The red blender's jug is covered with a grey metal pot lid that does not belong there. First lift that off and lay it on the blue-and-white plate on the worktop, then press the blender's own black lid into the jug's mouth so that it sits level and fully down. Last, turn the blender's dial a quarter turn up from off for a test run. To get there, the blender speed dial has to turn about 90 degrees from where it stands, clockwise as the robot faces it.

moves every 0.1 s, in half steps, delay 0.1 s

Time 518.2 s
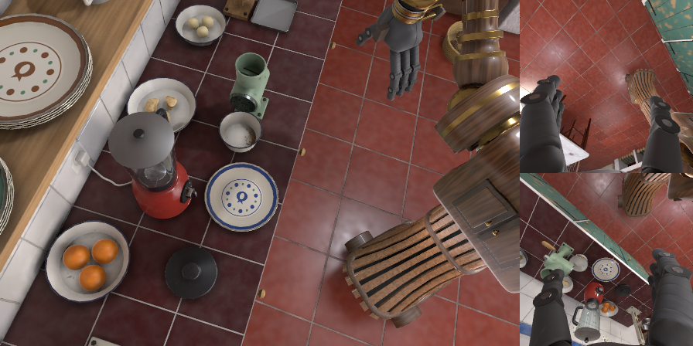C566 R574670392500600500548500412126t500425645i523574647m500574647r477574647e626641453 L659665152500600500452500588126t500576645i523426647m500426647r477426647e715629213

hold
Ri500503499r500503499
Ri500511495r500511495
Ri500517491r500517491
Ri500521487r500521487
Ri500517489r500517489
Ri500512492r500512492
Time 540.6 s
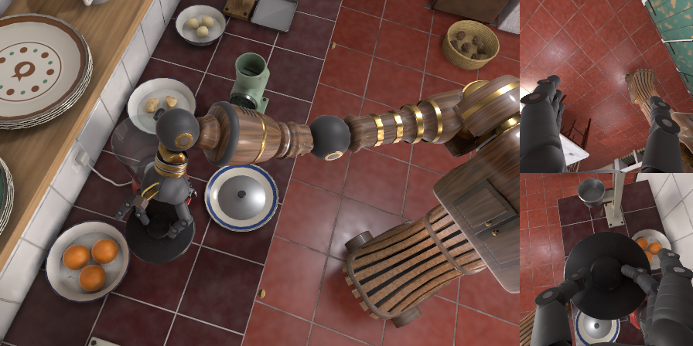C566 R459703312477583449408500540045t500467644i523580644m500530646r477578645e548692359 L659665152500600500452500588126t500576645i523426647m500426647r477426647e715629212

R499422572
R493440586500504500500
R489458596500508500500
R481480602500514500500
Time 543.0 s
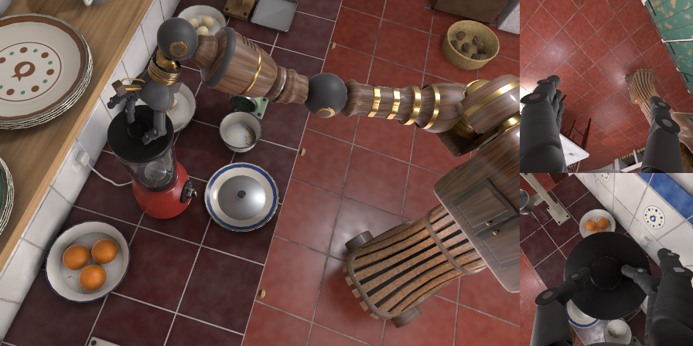C566 R444697363456583465438500578045t500467644i523580644m500530646r477578645e546686382 L659665152500600500452500588126t500576645i523426647m500426647r477426647e715629213

R496524495
R497522497
R498526501 L503498501
R496536502
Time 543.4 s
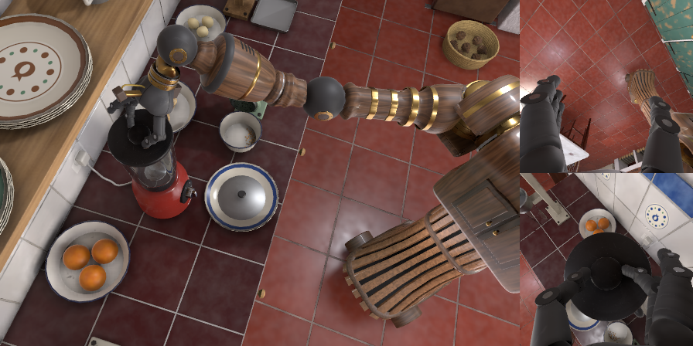C566 R443700362456582465438500578045t500468644i523580644m500530646r477579644e546689382 L659665152500600500452500588126t500576645i523426647m500426647r477426647e715629212

R494544502
R492546506
R491546504
R491548504
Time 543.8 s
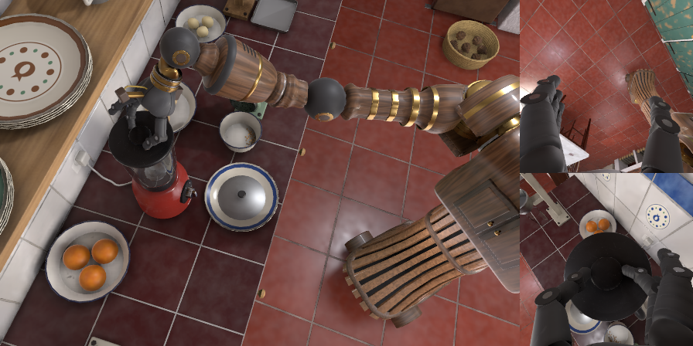C566 R443702362455581463437500578045t500468644i523580644m500530646r477579644e546692382 L660665152500600500452500588126t500576645i523426647m500426647r477426647e716629212

hold
R488550503 L486498502
hold
L488498503
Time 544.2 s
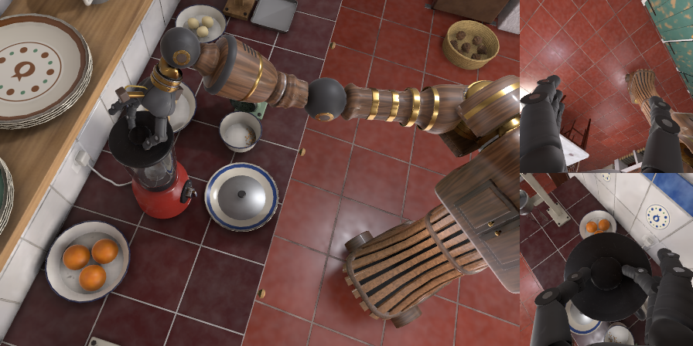C566 R443702362455581463437500578045t500468644i523580644m500530646r477579644e546692383 L660665151499600500452500588126t500576645i523426647m500426647r477426647e715629212

R489548500
R490544502 L486500502
R492538501
R494528502 L487498501
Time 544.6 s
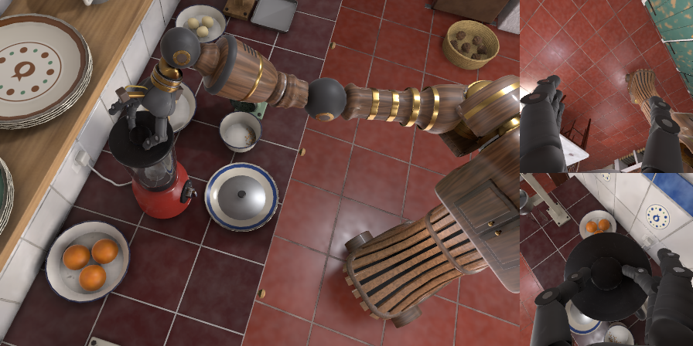C566 R443702362455581463438500578045t500468644i523580644m500530646r477579644e546692383 L660666152500600500452500588126t500576645i523426647m500426647r477426647e716629213

R496516502
R496506502
R499498503
R501496502
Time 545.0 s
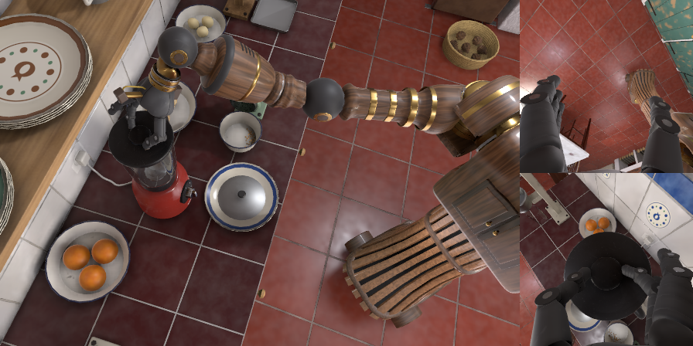C566 R443702362456583465438500578045t500468644i523580644m500530646r477579644e546691382 L659665152500600500452500588126t500576645i523426647m500426647r477426647e715629213

R500494500
R503494501
R503496501
L503500501
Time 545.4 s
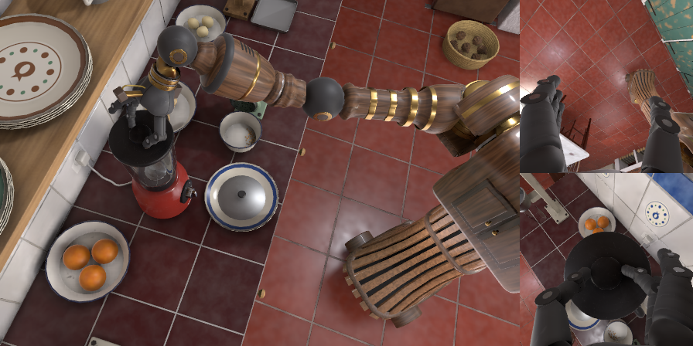C566 R443701363457583465438500578045t500468644i523580644m500530646r477579644e546690382 L658665152500600500452500588126t500576645i523426647m500426647r477426647e715629213

R500496496 L502500499
hold
hold
R503498501
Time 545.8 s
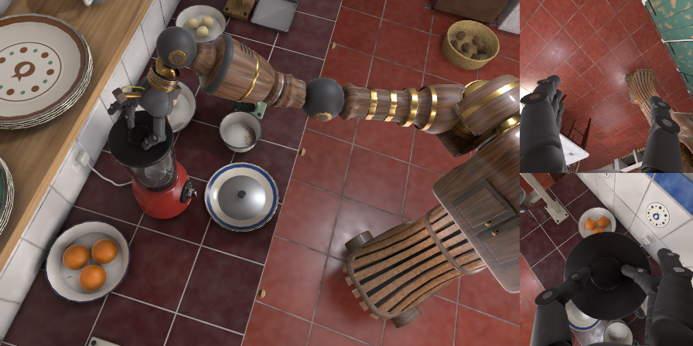C566 R443702362457583465438500578045t500468644i523580644m500530646r477579644e546690382 L658665152500600500452500588126t500576645i523426647m500426647r477426647e715629213

R503500501t500521494i500499500m500469489
R503500501t500507499m500489498
R502500504t500499500i500501500m500501500r500499500
R501500502t500498500i500501500m500502500r500501500
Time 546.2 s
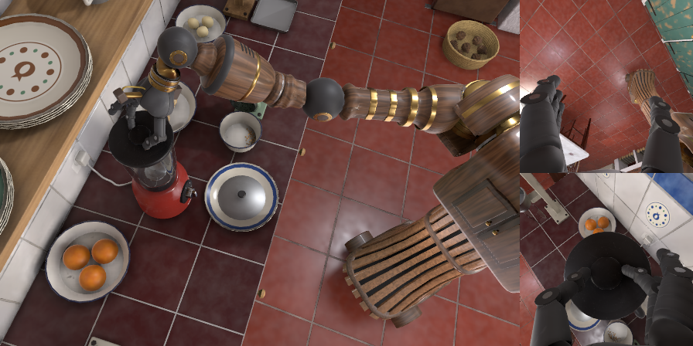C566 R443702362456583465438500578046t500467644i523579645m500531646r477579645e546690382 L659665152500600500452500588126t500576645i523426647m500426647r477426647e715629213

Rt500497500m500503500r500501500
Rt500497500m500503500 L500500500
Rt500497500m500503500r500499500
Rt500498500i500503499m500503500r500502499
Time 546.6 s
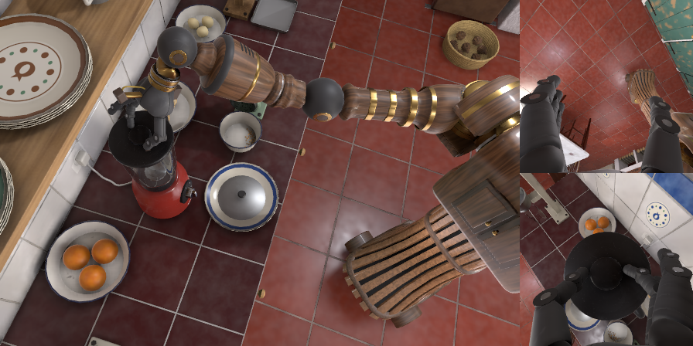C566 R443702362456583465438500578053t500464644i523580645m500534646r477579644e546690382 L658665152500600500452500588126t500576645i523426647m500426647r477426647e715629212

Rt500499500i500506497r500506497
R503500501 L503498501
Rt500498500i500507495m500502500r500508495
R499498503i500509494r500512492 L496500502
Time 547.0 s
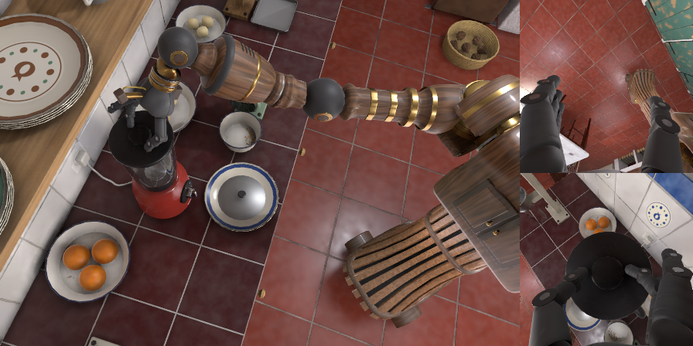C566 R443701362456583465438500578056t500463644i523585642m500536646r477584642e546690382 L659665152500600500452500588126t500576645i523426647m500426647r477426647e716629213

R501494502t500496500i500510493m500504500r500513492
R509484501i500512491r500512491 L498500501
R518478497t500496501i500509493m500504501r500508494
R531474491i500507494
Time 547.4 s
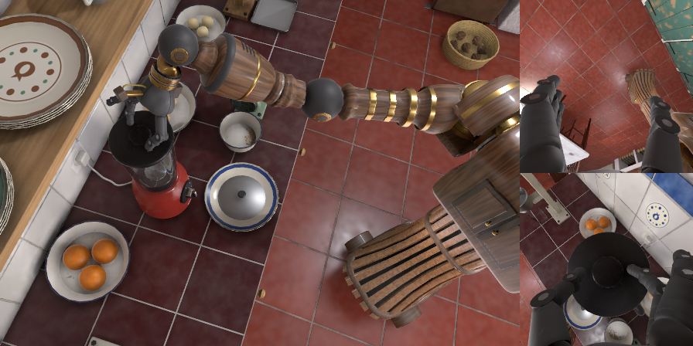C566 R444699362456583465438500578062t500459644i523597634m500539646r477599633e546691382 L658665152500600500452500588126t500576645i523426647m500426647r477426647e715629213

R543474488t500496500m500504500r500504496
R548476486t500497500
R547480488t500496500m500504500r500504497
R537486490t500496500 L503498501
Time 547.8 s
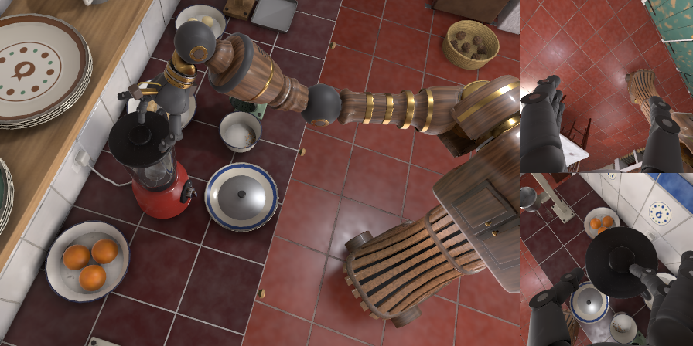C566 R452695360456583465438500578069t500456645i523602630m500543647r477599632e546698383 L658665152500600500452500588126t500576645i523426647m500426647r477426647e715629213

R523492492
R509496492r500501499 L502500499
hold
hold
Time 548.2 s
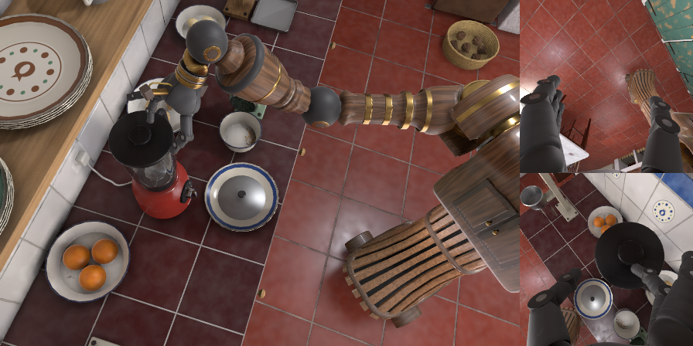C566 R458693358456583465438500578075t500453645i523602629m500545647r477603629e547702384 L659665152500600500452500588126t500576645i523426647m500426647r477426647e715629212

hold
hold
R501500502
R500500504
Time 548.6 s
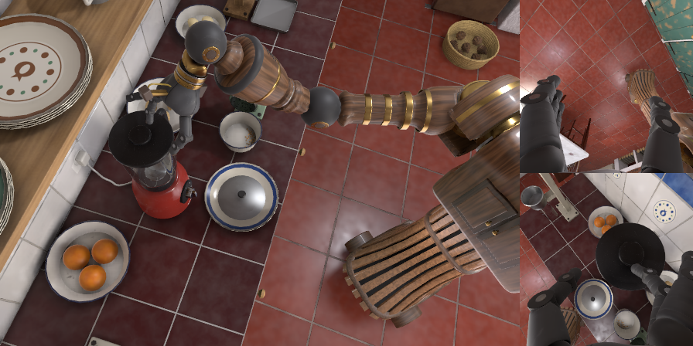C566 R458693358457583465437500578075t500453645i523602629m500545647r477602629e547701383 L659665152500600500452500588126t500576645i523426647m500426647r477426647e715629212

hold
R501498502
hold
hold
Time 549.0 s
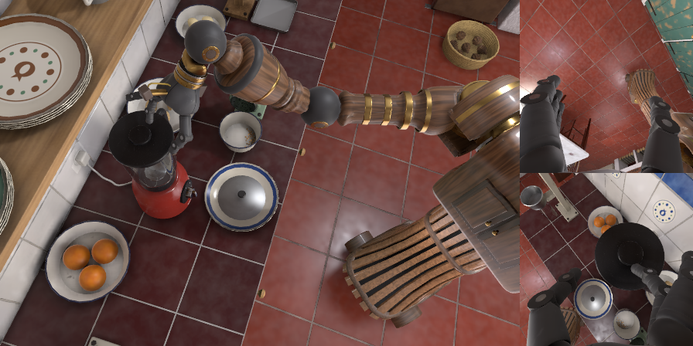C566 R457693358457583465438500578075t500453645i523602629m500545647r477602629e547701384 L658665152500600500452500588126t500576645i523426647m500426647r477426647e715629212

hold
Rt500498500i500499501m500502500r500499501
Rt500491502i500493506m500509501r500492506
Rt500482502i500482512m500514501r500482512 L500498500
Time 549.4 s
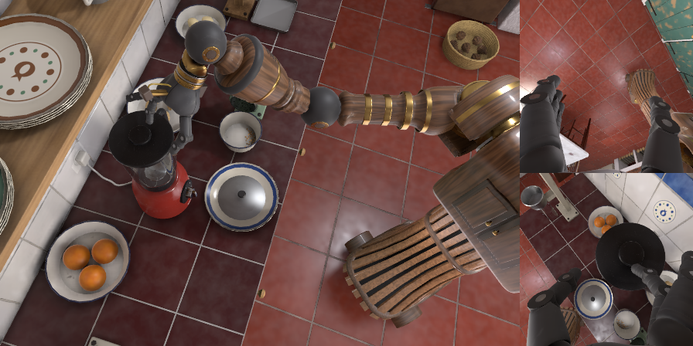C566 R458693358457583465437500578076t500452645i523602629m500546647r477602629e547701384 L659665152500600500452500588126t500576645i523426647m500426647r477426647e716629213

Rt500478501i500476515m500523500r500476515 L496500500
Rt500481499i500478512m500517500r500479512
Rm500511499
Rt500492498m500507499
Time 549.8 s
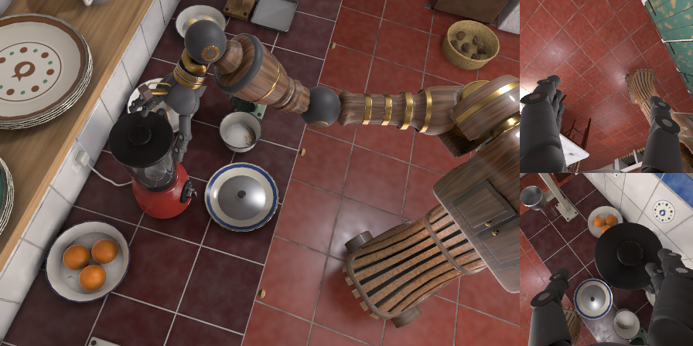C566 R457693359457583465438500578122t500430646i523578645m500569648r477578645e547701384 L658665152500600500452500588126t500576645i523426647m500426647r477426647e715629213

L504498500
Rt500497499r500499500
R501498497498500501500t500500499i500498500m500499500r500498500
R500494496494502501500t500501500
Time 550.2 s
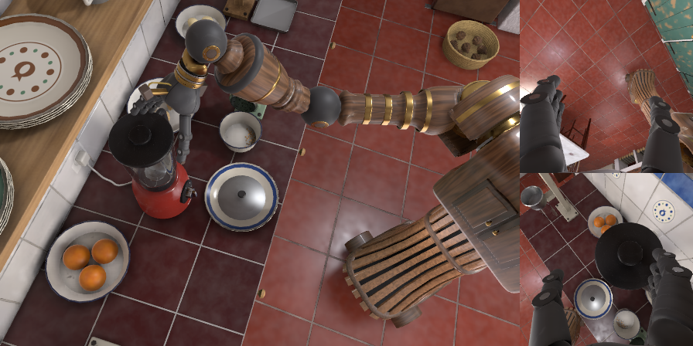C566 R457692358456583465438500578126t500424645i523574647m500574647r477574647e547701384 L659665152500600500452500588126t500576645i523426647m500426647r477426647e715629213

R502486495488504498500t500502501i500499500 L503500501
R506476493480506500500t500506502i500497501m500497501r500497501
R507470491474510500500t500502501i500499500m500501500r500499500 L503498501
R504470483469512498500t500507502i500496501m500498501r500497501 L502500499
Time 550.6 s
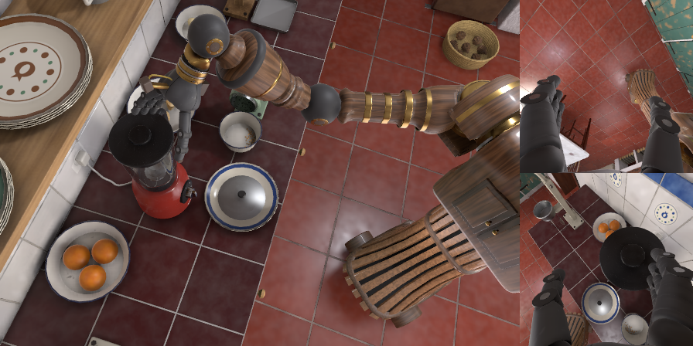C566 R458689357455578457441509580126t500428646i523571647m500572647r477572647e547701386 L659665152500600500452500588126t500576645i523426647m500426647r477426647e715629212

R502470480464512498500t500499500i500501500m500501500r500501500 L500500500
R503474481463510496500t500506502i500497501m500497501r500498501
R507474486465510495500t500499498i500498499m500499499r500499499
R507476486465512495500t500501498m500497499r500497499
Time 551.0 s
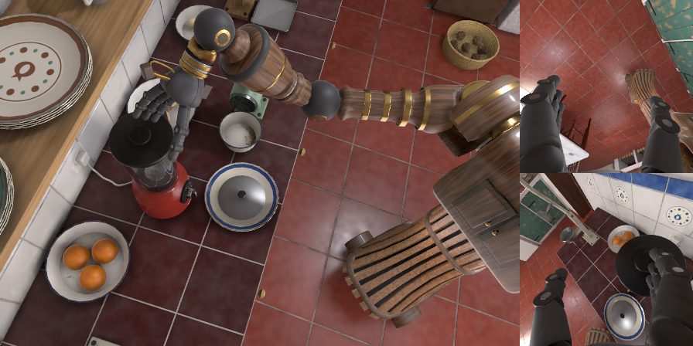C566 R459682352452566443449532580123t500431647i523570647m500571648r477571648e547703390 L659665152500600500452500588126t500576645i523426647m500426647r477426647e716629212

R507480486465510495500t500500498i500498499r500498499
R507482486465510494500i500501499r500500499
R506484484465510494500t500506502i500496501m500498501r500497501
R506486484465508494500t500502500i500498500m500497500r500498500
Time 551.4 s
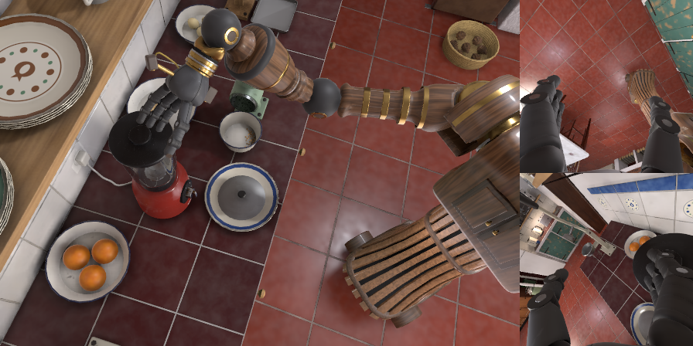C566 R460677349449551431457554572119t500432645i523567646m500568647r477568647e549708395 L659665152500600500452500588126t500576645i523426647m500426647r477426647e715629212

R508488483464508492500t500503501i500497501m500498501
R508490483464508492500t500508502i500495501m500495501r500495501
R510492483466506491500t500501500i500501500m500500499r500500499
R513492484466506491500t500505500i500497500m500498500r500497500
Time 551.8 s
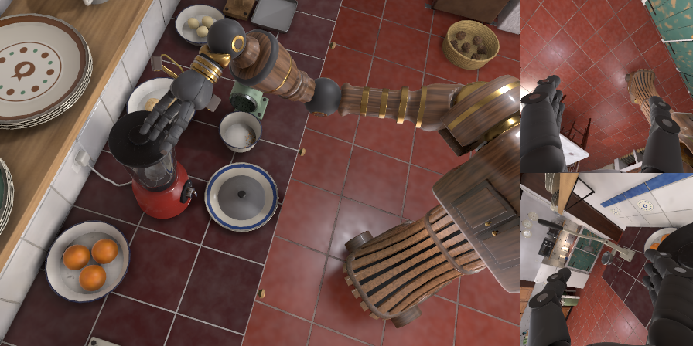C566 R461675344447535422465575557111t500437647i523563647m500565648r477564647e552714400 L658665152500600500452500588126t500576645i523426647m500426647r477426647e715629213

R512492486466506491500t500498498i500499499m500500499r500499499
R509496485466506491500t500500499i500499500r500499500 L497500499
R506500484466506491500t500508501i500496501m500495501r500495501 L497500499
R509502485465504489500t500500499i500501500m500499500r500499500
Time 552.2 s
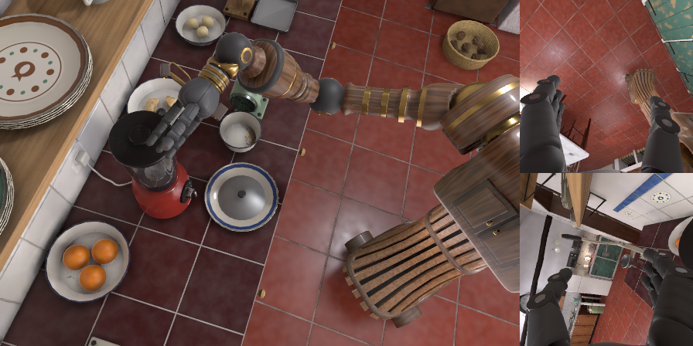C566 R464673341445517418474589536109t500437646i523562647m500564647r477563647e555721405 L659665152500600500452500588126t500576645i523426647m500426647r477426647e715629213

R513500486463504490500t500504500i500497500m500498500r500497500
R515502485463504490500t500498498i500500499 L503498501
R516504487465502489500t500500499i500497499m500497499r500498499
R515506485466502491500m500497499 L503500501
